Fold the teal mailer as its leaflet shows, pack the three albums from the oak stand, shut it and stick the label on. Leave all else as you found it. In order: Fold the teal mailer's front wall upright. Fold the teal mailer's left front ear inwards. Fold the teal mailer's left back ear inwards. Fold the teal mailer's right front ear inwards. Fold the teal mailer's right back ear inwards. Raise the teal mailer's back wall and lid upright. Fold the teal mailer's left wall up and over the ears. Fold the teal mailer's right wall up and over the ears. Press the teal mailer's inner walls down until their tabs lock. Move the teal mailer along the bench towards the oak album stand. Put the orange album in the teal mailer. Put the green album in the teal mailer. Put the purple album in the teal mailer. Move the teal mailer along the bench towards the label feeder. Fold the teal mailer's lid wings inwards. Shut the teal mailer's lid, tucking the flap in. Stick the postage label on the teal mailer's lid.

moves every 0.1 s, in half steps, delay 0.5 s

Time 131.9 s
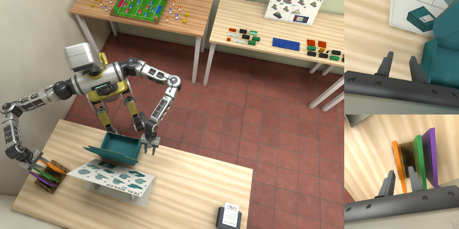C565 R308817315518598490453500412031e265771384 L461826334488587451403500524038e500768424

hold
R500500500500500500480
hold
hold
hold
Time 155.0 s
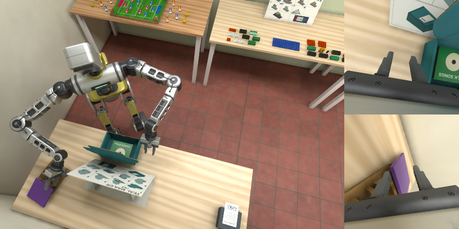C565 R312833284458551425475414455053e280780365 L461826334488587451403500524038e500768424

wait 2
R495506494
R490512485
R487518477
R483520473
R485520476
R489514480500498500495e508496491
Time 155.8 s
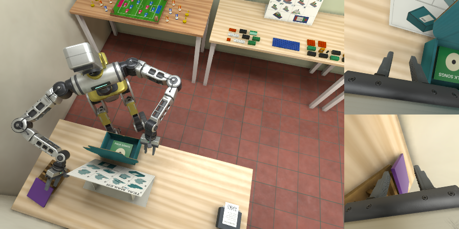C565 R311834283457550425475413456055e280781364 L461826334488587451403500524038e500768424

R494502487e505492493
R497492493500500500485e500496500
R499490498
R497492500
hold
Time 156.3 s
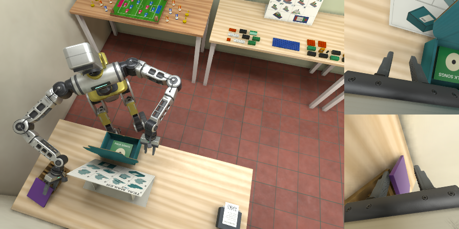C565 R308839277458550424476413456051e282782362 L460826334488587452403500524038e500768424

R500498500
R502498499500500500484
hold
R501500502500500500496
R501504504
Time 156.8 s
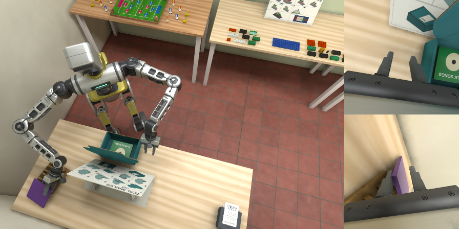C565 R307837276458550424476413456036e282781362 L461826334488587452403500524038e500768424

R501506504
R501506502
hold
R500500500
R498498501500500500492
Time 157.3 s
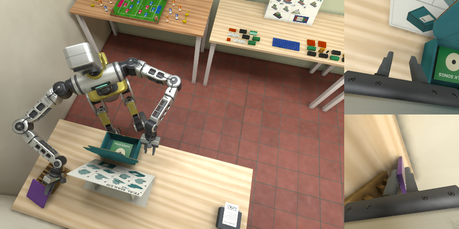C565 R307837276458550424476413456016e282781362 L460826334488587452403500524038e500768424

hold
R500500500
hold
R500502500500500500497
hold
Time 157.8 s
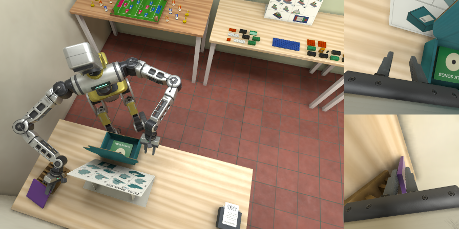C565 R307838277458550424476413456016e282781362 L460826334488587452403500524038e500768424

hold
R501474502
R506446508503500497500
R523426525507498497500
R541426547515496493500
R552434564522496492500
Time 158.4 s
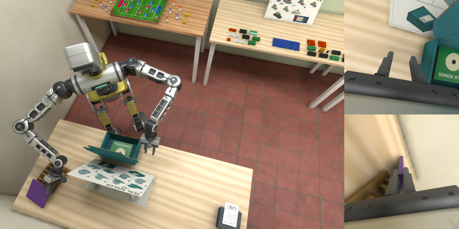C565 R307838277458549424476413457010e282781362 L460826334488587451403500524038e500768424

R555446577526494494500
R554454585529492495500
R547456590530490496500
R546458594530490499500
R547462596530488499500
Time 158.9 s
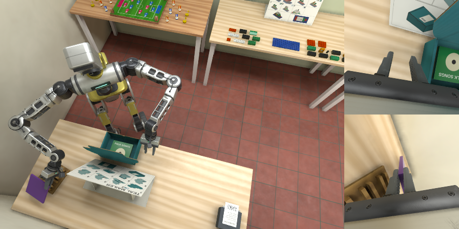C565 R315821286462559429473420447010e278775366 L460826334488587452403500524038e500768424

R550464596530488499500e513478487 Le499500498
R546468589528490500500
R527480555518494501500
R511494520
hold
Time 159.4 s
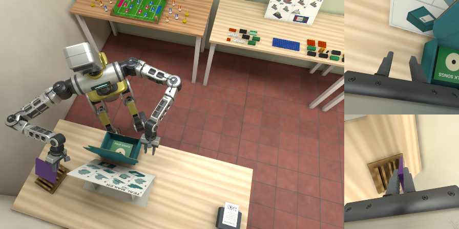C565 R327810308469576443475436427010e277772366 L460826334488587452403500524038e500768424

hold
R526488538511496501500
R552476577523490500500e536474471
R566472588524488498500e546454468 L509500498
R571474584523490500500e558438466 L517500496
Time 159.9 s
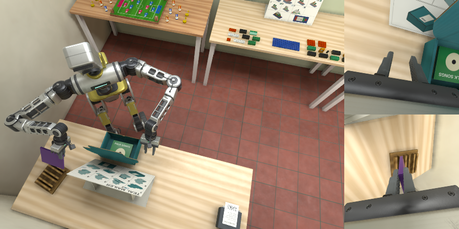C565 R335805323473585455480449416010e280768364 L460826334488587452403500524038e500768424

R580480577518490501500e570426466 L528498493
R591486568514492499500e581422470 L532500492
R598492554510494497500e592422477 L529500495
R602496541506496495500e600432483 L522500495
R607502527501498494500e605454484 L513500497
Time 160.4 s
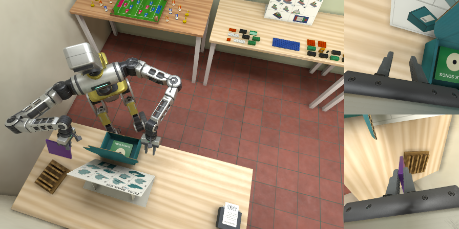C565 R348800340477592467486464408010e289760357 L462826333488587452403500524038e501769424

R609508514498500494500e610476483
R611512503495500494500
R611514495489502493500
R610518483487504493500
R608520474485506491500
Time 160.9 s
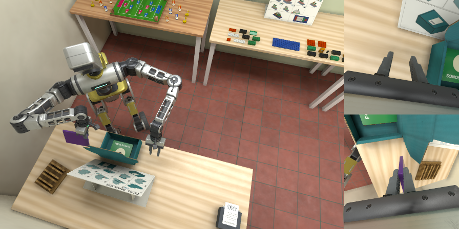C565 R371798352481594473490471405010e309744351 L469826332488587452403500524038e501769425

R606520468482506491500
R603520468481506492500
R590518471485504494500
R569514477488504494500
R537506485
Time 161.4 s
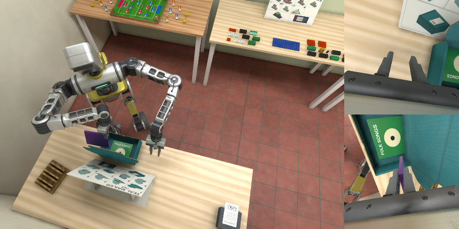C565 R404802350486593465486463408010e343741349 L469826332488587452403500524038e501769425

hold
R502500499
hold
R502504499
R498520491497500500500
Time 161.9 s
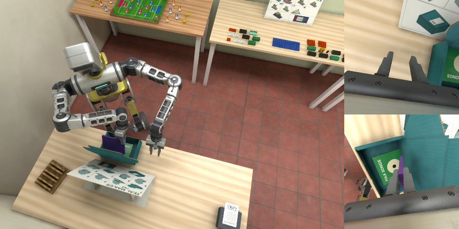C565 R424806344488589455480453414010e361745353 L469826332488587452403500524038e501769425

R496542485496500501500
R495562481496500501500
R496572480496502501500
R497558484
R498536491498500501508
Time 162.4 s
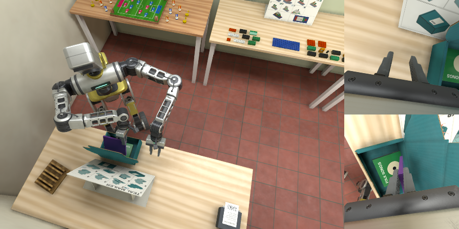C565 R424808343489588454480453414010e361746353 L469826332488587451403500524038e501769425

R497516497
R499506498502500499536
R500504497506500498500
R500510497510500497525
R501526507515500496500
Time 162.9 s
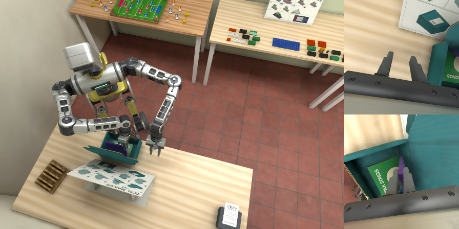C565 R423823339488587451480450416018e363753351 L469826332488587452403500524038e501769425

R504540517517500496500e495520494
R506550523517500496500
R506556526517500496500
R505554525517500496500
R504546517515500496500
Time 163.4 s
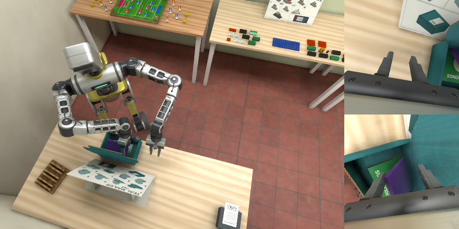C565 R423826339490590458479457413072e361756350 L469826332488587451403500524038e501769425

R503534513513500497500
R502524512513500497500
R503514510513500497500
R503506510512500496500
R502502506507500497500
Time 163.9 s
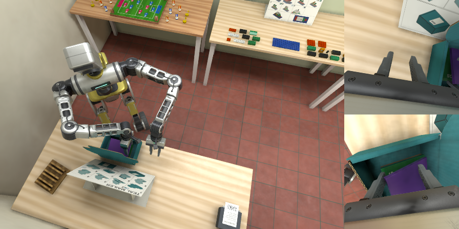C565 R425839345493596472477471407072e362763349 L469826332488587452403500524038e501769425

hold
R500500500
hold
hold
hold
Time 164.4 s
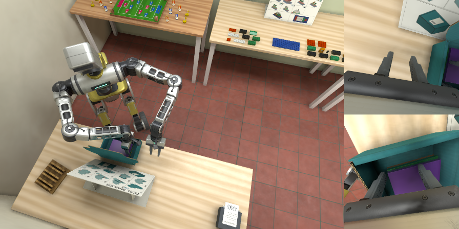C565 R425844348496598483477482404072e360768347 L469826332488587451403500524038e501769425

R500472500500500500487
R498444501500500500471
R493428503499508498500
R485428504496516495500
R476454502494526492500
R466484499491532492500
R463500499490534490500
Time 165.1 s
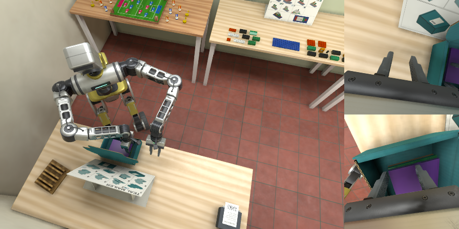C565 R425840348496598483476483404047e359767347 L469826332488587452403500524038e501769425

R464502501491536489497
R464502501491536489500
R464500501491536489500
R464500501492534491500
R464500501491534492500e479488499
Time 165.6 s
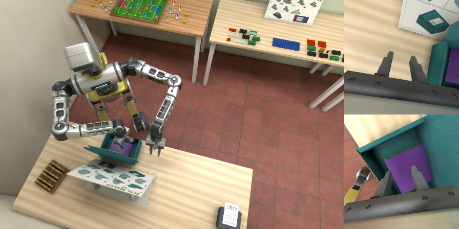C565 R419828348498598478456479413043e352759346 L469826332488587452403500524038e501769425

R464502501490536490500
R464500501491536489497
R462500500491534489500
R462500500490534490500 L497500500
R464502501490536490500 L483502501
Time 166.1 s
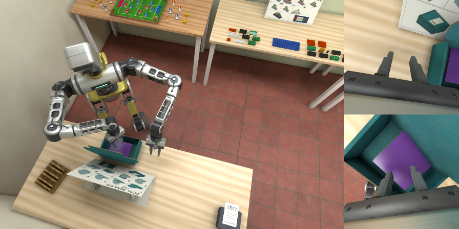C565 R408828349500595469426479436040e343756345 L469826332488587452403500524038e501769425

R464502501491536489500 L464504503
R462502500492534491500 L447506504
R460500499492534491497 L435506506500500500497
R462502500491536489497 L430506505
R463502499490536490500 L430506505
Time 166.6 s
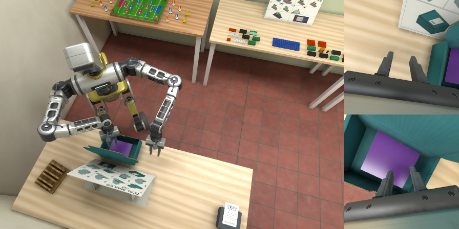C565 R399828349498592462409483463037e337755344 L468826332488587451403500524038e501769425

R463502499490536490500e484498500 L431508507e481492467
R463502499491534489500 L431508507
R468500498492528491500 L441504507
R476502499495522494500 L455504505
R487500500496512498500 L476502502500500500500
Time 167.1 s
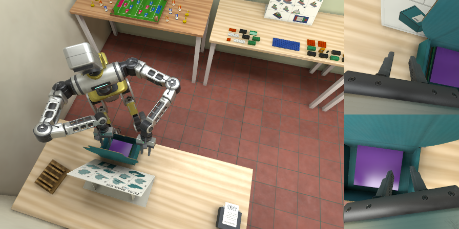C565 R388829349493589455400492500037e331757344 L450828333488587451403500524035e498769419

hold
R500500500
hold
R500504500500500500497 L500504500500500500497
R498522501 L500522500
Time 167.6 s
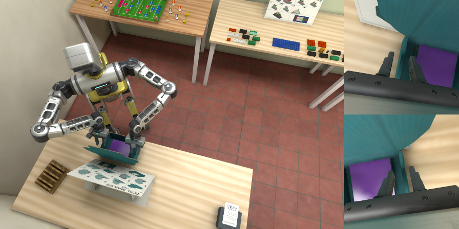C565 R381829348489587452403500523034e327757344 L437829335488587451403500524035e493768413

R498542501500500500494 L498542501500500500494
R500560500 L498560501
R500566500500500500490 L500566500500500500490
R498556501e516530497 L500558500
R500540500 L500540500
R501520502 L501522502
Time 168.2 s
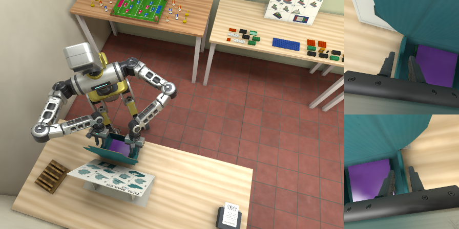C565 R380832349488586451403500524026e328760343 L437832335488587451403500524026e493771412

R501508502
L500500500
R500500500500500500484 L500498500500500500484
hold
L500500500
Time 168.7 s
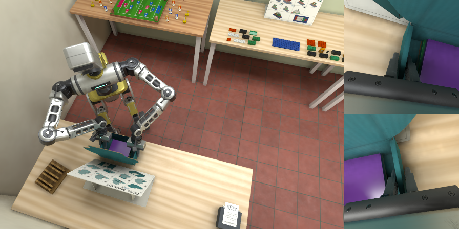C565 R380846348488586451403500524016e331767342 L436846335488587452403500524016e491778411

hold
R500496500 L503498500
R507488497500494500500 L512490508499494498500
R518478493500486500500 L524478520499486498500
R528466490500478500500 L536466532500478500500e523478528
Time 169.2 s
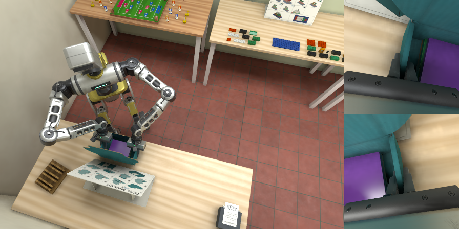C565 R381847349488586451403500524009e332768342 L436847335488587452403500524009e491778411

R535460489500474500500 L543458540500474500500e526474535
R532464492500478500500 L539462535499478498500e526476535
R523474494500484500500 L527474527500484500500
R513486497501490502500 L514486514500490500500
hold
hold
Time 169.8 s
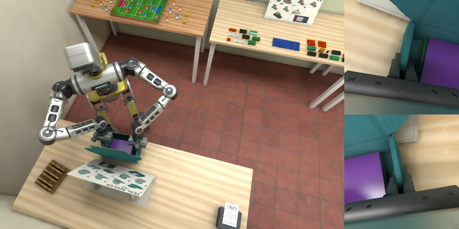C565 R385841347494586450401500511009e331762343 L442841340494587450401500512009e496774417

hold
hold
hold
R498498501
hold
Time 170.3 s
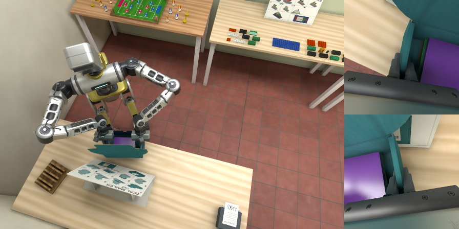C565 R390837346499586450400500501009e331760343 L447837345499587450400500501009e499772421

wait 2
B500500502
B500500508
B500500517
R500500503 B500500527
L503498500 B500500536
R501500502 B500500544
L503498500 B500500551
B500500557
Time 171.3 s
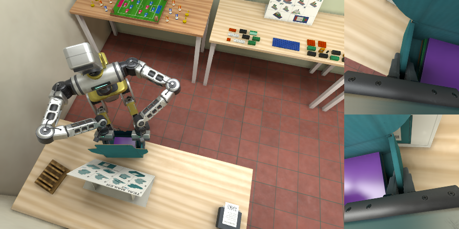C565 R390837346500586450400500500009e332760342 L448837346499587450400500500009e499772422

L501498502 B500500564
R500498503 B500500569
B500500574
B500500577
B500500579
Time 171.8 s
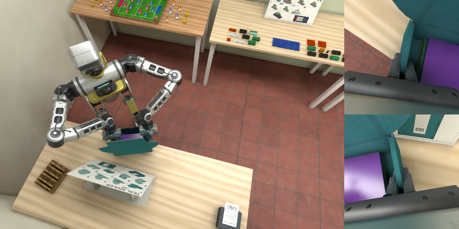C565 R406837349507586450401500486009e348761337 L462837357507587451401500486009e502772440

L501498502 B500500580
B500500581
B500500580
B500500578
B500500575
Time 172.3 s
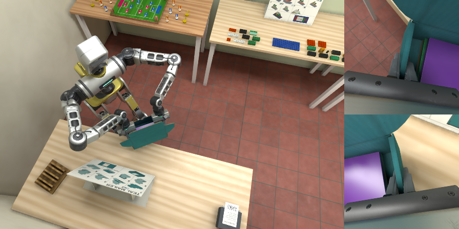C565 R434837361521586454410500457009e387761333 L486837386521587455410500457009e498772480

B500500572
B500500567
R499500498 B500500561
L502500499 B500500554
B500500547
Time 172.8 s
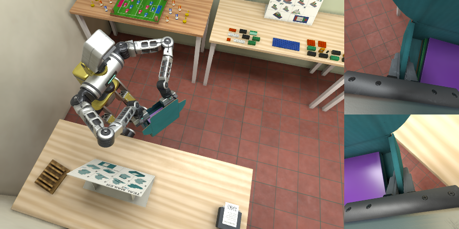C565 R458837382534586463427500432009e421761341 L500837421534587463427500432009e484772515

B500500539
L500498500 B500500530
R497498497 B500500522
L500498497 B500500513
B501500505
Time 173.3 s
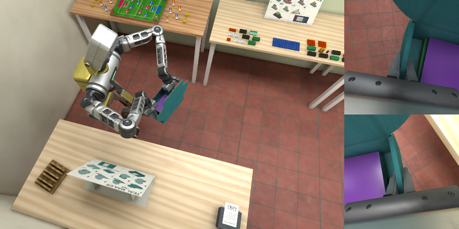C565 R471837401541586471443500418009e441761351 L503837448541587471443500418009e470772533

R499500498 B505500500
B511500499
B519500500
B526500500
B533500500
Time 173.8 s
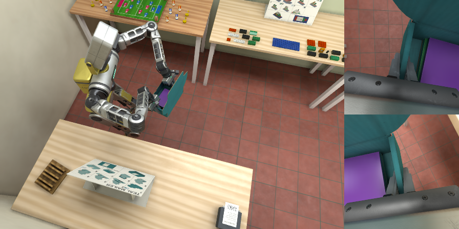C565 R475837410544586476452500412009e451761358 L503837461544587476452499412009e460772542

B539500500
B545500500
B551500500
B556500500
B560500500
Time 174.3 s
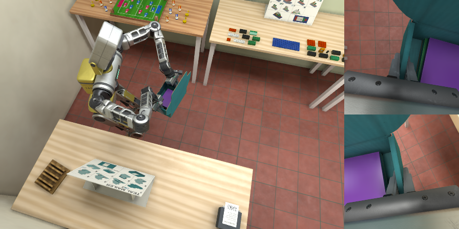C565 R483837410544586476452500412009e458761357 L510837460544587476452500412009e468772541

B563500500
B566500500
B569500500
B571500500
B571500500
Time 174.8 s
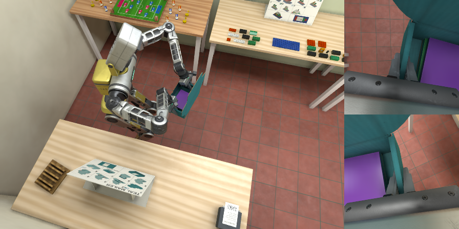C565 R508837407544586476452500412009e483761354 L536837457544587476452500412009e494772539

B571500500
B571500500
B570500500
B568500500
B565500500
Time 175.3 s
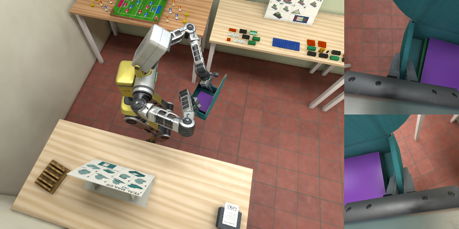C565 R549837403544586476452500412009e528761350 L577837453544587476452500412009e538772534

B562500500
B558500500
B553500500
B548500500
B542500500
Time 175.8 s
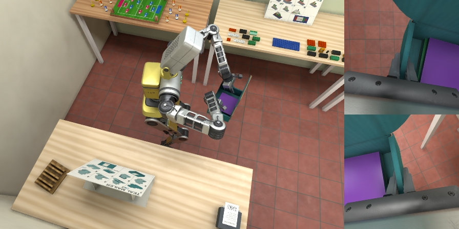C565 R584837400544586476452500412009e558761347 L611837450544587476452500412009e569772531

B536500500
B530500500
B523500500
B516500500
B508500500
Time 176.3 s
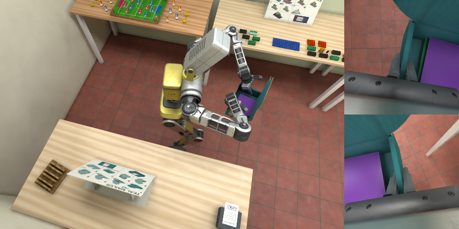C565 R617837396544586476452500412009e594761343 L644837447544587476452500412009e604772528

B502500499
B500500495
B500500488
B500500481
B500500475
